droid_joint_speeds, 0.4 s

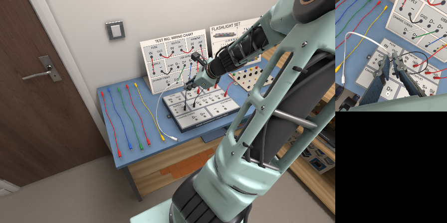R joints 76 22 40 121 -136 -24 54, 495 -224 193, 60 15 -79, 62 -71 34, 10. Torso joints 369. Base. Camera -8 104 683, 61 -27 -75, -41 -91 0

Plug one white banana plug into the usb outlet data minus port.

[-0.10, 0.38, -0.52, -0.49, -0.20, -0.47, 0.79, 1.00, 0.001, 0.000, 0.000, 0.000]
